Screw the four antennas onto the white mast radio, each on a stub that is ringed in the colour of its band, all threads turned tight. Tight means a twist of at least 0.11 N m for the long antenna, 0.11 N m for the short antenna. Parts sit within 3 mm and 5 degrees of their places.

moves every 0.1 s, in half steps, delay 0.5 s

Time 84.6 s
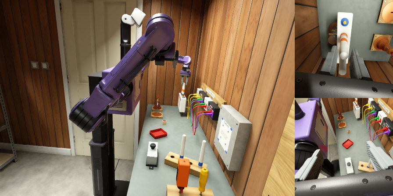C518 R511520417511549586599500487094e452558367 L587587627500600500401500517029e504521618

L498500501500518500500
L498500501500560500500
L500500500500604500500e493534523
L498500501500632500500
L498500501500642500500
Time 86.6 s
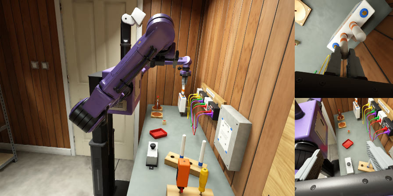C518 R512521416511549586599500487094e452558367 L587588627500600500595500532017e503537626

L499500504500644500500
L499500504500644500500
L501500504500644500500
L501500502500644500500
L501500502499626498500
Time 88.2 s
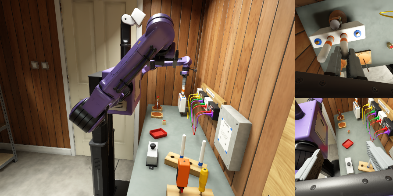C518 R511521417511549586599500487094e452558367 L587588627500600500455500411017e504543627

L499498498500418500500e498502501
L499498498500378500500
L500500500500362500500
L500500500500356500500
L500500500500356500500
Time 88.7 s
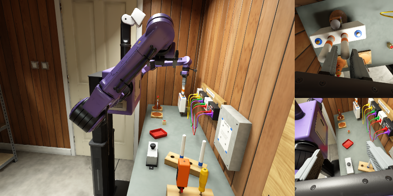C518 R512520417511549586599500487094e452558367 L587588628500600500456500410029e504543627

L500500500500356500500
L500500500500356500500
L500500500500356500500e499490498
L500500500500356500500
L500500500500356500500
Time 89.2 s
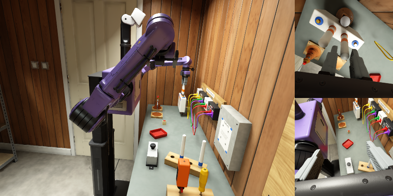C518 R512520417511549586599500487094e452558367 L587588628500600500531500405029e503542627

L500500500500356500500
L500498500500356500500e501484496
L500498500498356501500
L499500498498356501500
L500500500498356501500
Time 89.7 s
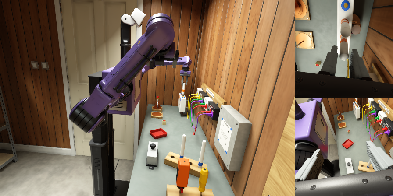C518 R511520417511549586599500487094e452558367 L587588628500600500599500490029e503540626

L500500500501356502500e501476491
L500500500500356500500
L500500500500356500500
L500500500500356500500e502470487
L500498500498356501500
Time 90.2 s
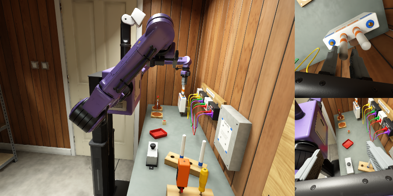C518 R511520417511549586599500487094e452558367 L587588628500600500559500581029e503536625

L500498500498356501500
L500500500500356500500e505460477
L500500500500358500500
L500500500500392500500
L498498501500438500500
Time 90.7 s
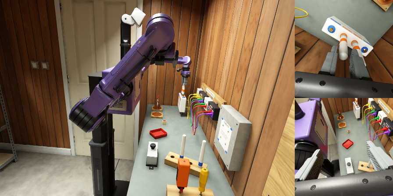C518 R511521417511549586599500487094e452558367 L587588628500600500459500591029e503530623

hold
L500500500500496500471
hold
hold
hold
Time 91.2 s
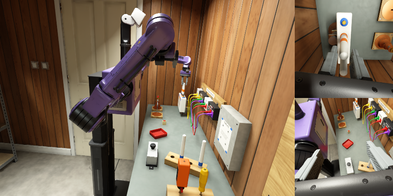C518 R511520417511549586599500487094e452558367 L587588627500600500403500525029e504522618

L498500501500504500500
L498500501500538500500e496516512
L498500501500584500500
L500500500500622500500e494540525
L498500501500638500500
L498500501500642500500e496544525
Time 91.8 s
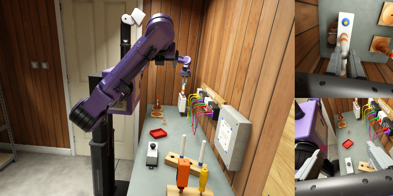C518 R511520417511549586599500487094e452558367 L587588627500600500401500515017e504521617

L498500501500644500500
L498500501500644500500
L498500501500644500500
L498500501500644500500e500534513
L498500501500644500500
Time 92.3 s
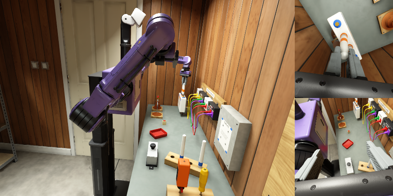C518 R512520417511549586599500487094e452558367 L587588627500600500433500574017e503526621

L497500503500644500500
L497500503500644500500
L497500503500644500500
L499500503500644500500
L499500503500644500500
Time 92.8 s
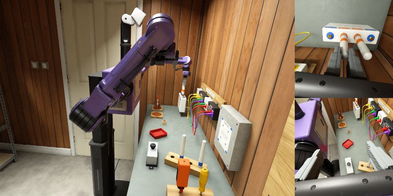C518 R512521417511549586599500487094e452558367 L587588627500600500520500598017e503533624

L499500503500644500500e501520504
L499500504500644500500
L499500504500644500500
L499500504500644500500
L499500504500644500500
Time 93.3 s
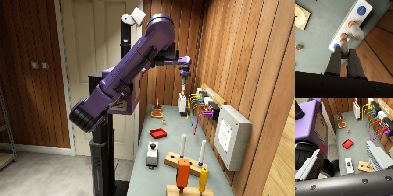C518 R512521416511549586599500487094e452558367 L587588627500600500598500522017e503538626

L499500504500644500500
L499500504499644498500
L501500502499644498500
L501500502499640498500
L501500502500606500500
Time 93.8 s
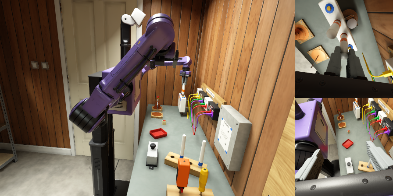C518 R511521416511549586599500487094e452558367 L587588627500600500568500426017e503541626

L501500502500562500500
hold
hold
hold
hold
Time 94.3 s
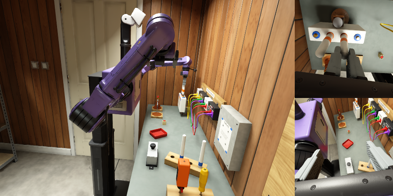C518 R512520417511549586599500487094e452558367 L587588627500600500471500404017e503543627

L501500502500498500512
hold
hold
hold
L499500498500482500500
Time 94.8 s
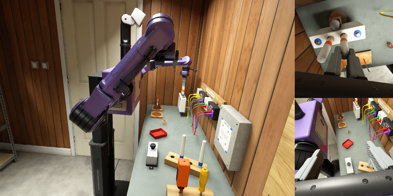C518 R512521416511549586599500487094e452558367 L587588627500600500454500411017e503544627

L499500498500440500500
L499500498500396500500e498500501
L500500500500368500500
L500500500500358500500
L500500500500356500500
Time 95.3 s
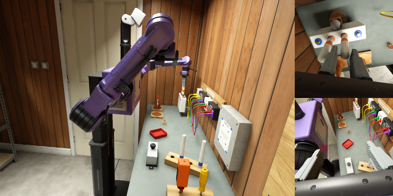C518 R512520417511549586599500487094e452558367 L587588628500600500455500411029e504543627

L500498500500356500500
L500500500500356500500
L500500500500356500500
L500500500500356500500e499492498
L500500500500356500500
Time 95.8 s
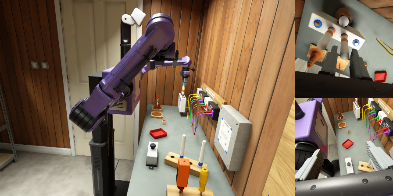C518 R511520417511549586599500487094e452558367 L587588628500600500531500405029e503543627

L500500500500356500500
L500500500500356500500
L500498500500356500500
L500498500498356501500e501484496
L500500500498356501500
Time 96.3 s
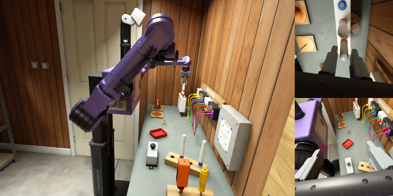C518 R511521417511549586599500487094e452558367 L587588628500600500598500479029e503540626

L500500500498356501500
L500500500500356500500
L500498500500356500500e501472489
L499498498500356500500
L498500501498356501500
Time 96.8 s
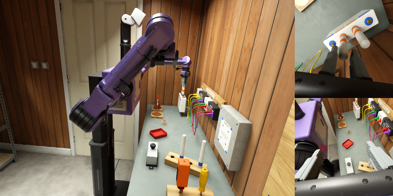C518 R511520417511549586599500487094e452558367 L587588628500600500574500567029e503537625

L498500501498356501500e503466484
L500500500500356500500
L500500500500356500500e506462479
L500498500500374500500
L500498500500416500500
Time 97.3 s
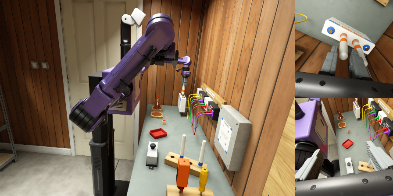C518 R511521417511549586599500487094e452558367 L587588627500600500469500595029e503532624

hold
L500500500500488500500
L499500503500498500471
hold
L498500501
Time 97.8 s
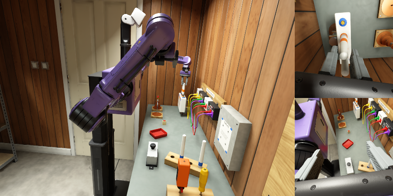C518 R511520417511549586599500487094e452558367 L587588628500600500403500525029e504523619

hold
L500500500500518500500
L500500500500560500500e496522514
L500500500500604500500
L498500501500632500500e494542525
L498500501500642500500
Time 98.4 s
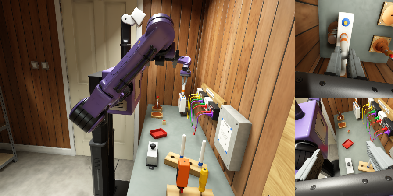C518 R512521417511549586599500487094e452558367 L587588627500600500401500515017e504522618

L498500501500644500500e497542522
L498500501500644500500
L498500501500644500500
L498500501500644500500e500534513
L498500501500644500500
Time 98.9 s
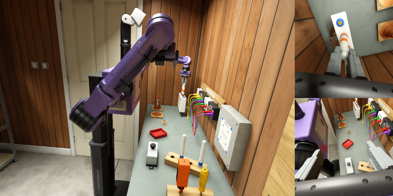C518 R512521417511549586599500487094e452558367 L587588627500600500413500550017e503526621

L499500503500644500500
L499500503500644500500
L497500503500644500500
L497500503500644500500
L499500503500644500500
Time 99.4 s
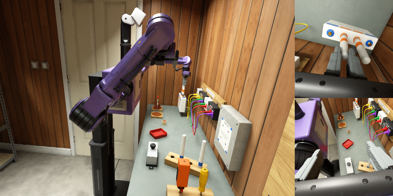C518 R512521417511549586599500487094e452558367 L587588627500600500510500600017e503533624

L499500503500644500500e501520504
L499500503500644500500
L499500504500644500500
L499500504500644500500
L499500504500644500500
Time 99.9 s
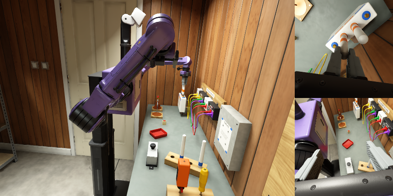C518 R512521416511549586599500487094e452558367 L587588627500600500591500541017e503538626

L499500504500644500500
L499500504499644498500
L501500502499644498500
L501500502499644498500
L501500502499626498500
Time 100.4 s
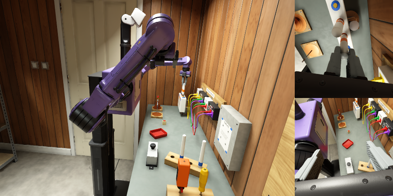C518 R512521416511549586599500487094e452558367 L587588627500600500581500442017e503541626

L501500502499584498500
hold
L501500502500512500500
hold
hold
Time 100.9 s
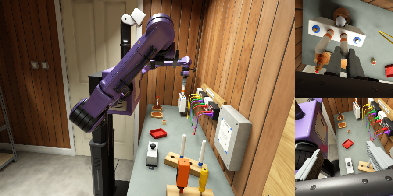C518 R512521417511549586599500487094e452558367 L587588627500600500491500400017e503543627

L501500502500500500500
hold
hold
hold
L501500502500498500512
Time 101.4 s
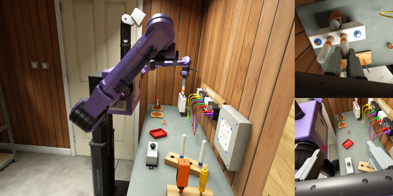C518 R511521416511549586599500487094e452558367 L587588627500600500455500411017e503544627

hold
hold
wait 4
L499500498500470500500
L499500498500426500500
L499500498500386500500
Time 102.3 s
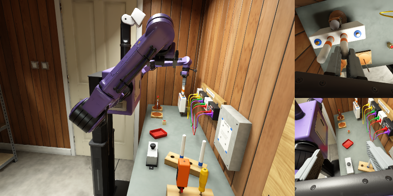C518 R511521416511549586599500487094e452558367 L587588627500600500454500411018e503544627

L500500500500364500500
L500500500500358500500
L500498500500356500500
L500498500500358500500
L499498498500358500500e499490498
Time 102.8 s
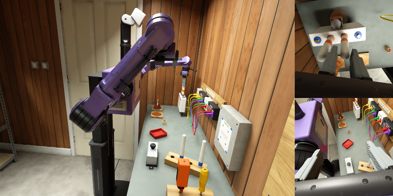C518 R512520417511549586599500487094e452558367 L587588628500600500469500405029e503543627

L500500500500358500500
L500500500500356500500
L500500500500356500500
L500500500498356501500e501484496
L500500500498358501500
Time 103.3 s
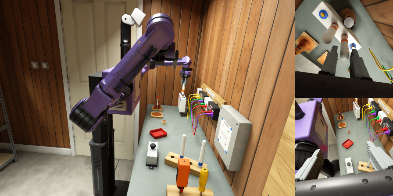C518 R512520417511549586599500487094e452558367 L587588628500600500555500417029e503541626

L500500500498358501500
L500498500500358500500
L500498500501356502500e501478491
L500500500501356502500
L500500500500356500500
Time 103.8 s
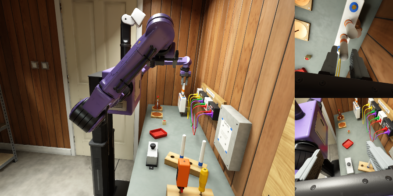C518 R511520417511549586599500487094e452558367 L587588628500600500599500515029e503538626

L500500500500358500500
L500498500500358500500e500464483
L498498501500358500500
L498500501500358500500
L500500500500386500500e504468480
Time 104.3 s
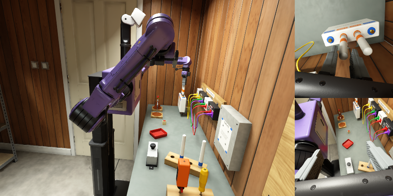C518 R511520417511549586599500487094e452558367 L587588627500600500537500593029e503533624

L500500500500430500500
hold
L500500500498492501471
hold
hold
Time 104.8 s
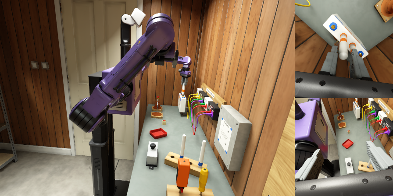C518 R511520417511549586599500487094e452558367 L587588628500600500439500579029e504525620

hold
hold
L498500501500528500500
L498500501500568500500
L498500501500606500500e493534522
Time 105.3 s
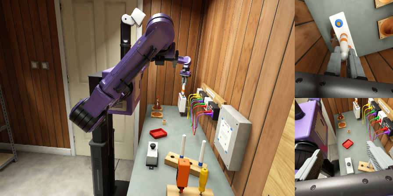C518 R512520417511549586599500487094e452558367 L587588627500600500417500556017e504523619

L498500501500626500500
L498500501499630498500
L498500501499632498500
L498500501499632498500e497534516
L498500501500632500500
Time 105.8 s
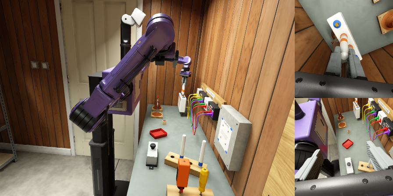C518 R512521417511549586599500487094e452558367 L587588627500600500432500573017e504524619

L499500503500632500500
L499500503500632500500
L499500503500632500500e499530511
L499500503500632500500
L499500503500632500500
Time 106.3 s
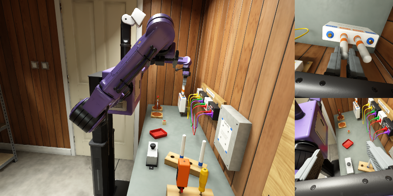C518 R512521417511549586599500487094e452558367 L587588627500600500519500598017e503531623

L499500503500632500500
L499500503500632500500
L499500503500632500500
L499500503500632500500
L499500503500632500500
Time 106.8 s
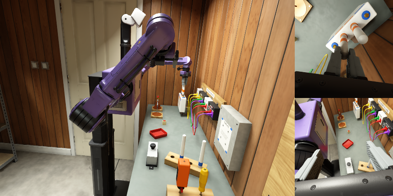C518 R512520417511549586599500487094e452558367 L587588627500600500591500541017e503537625

L499500503500632500500
L499500503500632500500
L499500503500626500500
L499500503500618500500
L501500502500606500500
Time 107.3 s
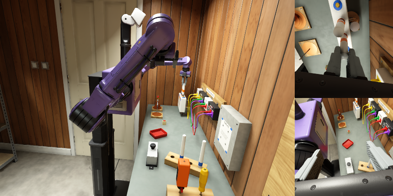C518 R512521416511549586599500487094e452558367 L587589627500600500586500448017e503540626

L501500502500592500500e501514502
L501500502500576500500
L501500502500562500500
L499500503500550500500
L499500503500538500500
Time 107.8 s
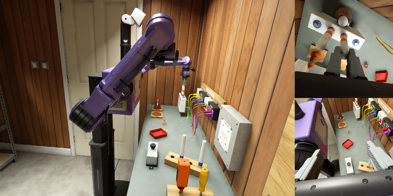C518 R512521417511549586599500487094e452558367 L587589627500600500512500401017e503542627

L499500503500526500500
hold
hold
hold
L499500503500502500523
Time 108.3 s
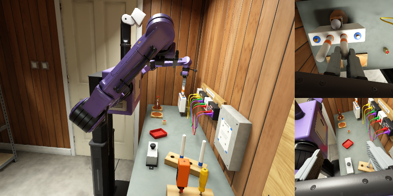C518 R512521416511549586599500487094e452558367 L587589627500600500463500407017e504544627

hold
hold
hold
hold
L501488497500494500500
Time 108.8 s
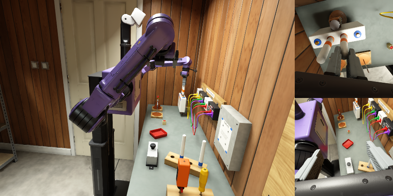C518 R511521416511549586599500487094e452558367 L587589627500600500455500410017e504544627

L501472497502484499500
L498454482501466496500
L493444456497448492500
L489450413493432486500
L486466372486422477500
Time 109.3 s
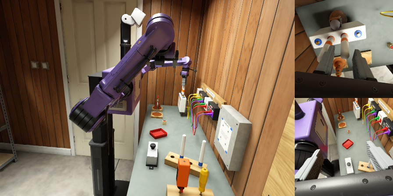C518 R512520417511549586599500487094e452558367 L587589628500600500455500411040e503544627

L484482343479418469500
L484490330472420461500
L485490327466424457500
L485490326459430455500
L485488326455436454500
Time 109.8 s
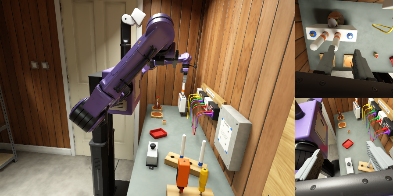C518 R512520417511549586599500487094e452558367 L586579619506600499485500401040e502542627

L484488324452444453500
L484486324453452457500
L482488324455460461500
L478490326459468467500
L476494326464476474500e572406452
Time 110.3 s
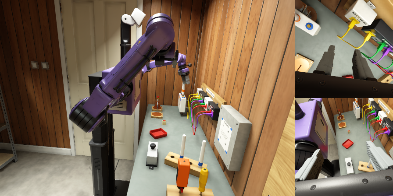C518 R511520417511549586599500487094e452558367 L583577588534594491533480408040e494549631

L472500326471484484500e592384424
L470506326478490493500e603374393
L466512326487492500500e606372364
L464518328491494505500e597386340
L462522327493494511500e586406325
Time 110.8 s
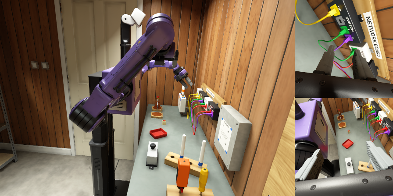C518 R511520417511549586599500487094e452558367 L580575552564574482550442436040e497544630

L461524330495494516500e571428319
L459526330498494520500e558452317
L458530333500496523500e546474319
L457530331501496527500e535494325
L455530331502496531500e526512330
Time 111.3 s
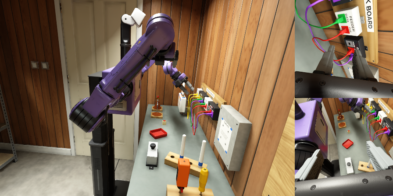C518 R512521417511549586599500487094e452558367 L573576513570568480553431451040e517519607

L455530331506496536500e521532334
L453532332507498540500e516550338
L452548341510498547500e514574343
L453574356513498557500e511602348
L458602390515498562500e510620370
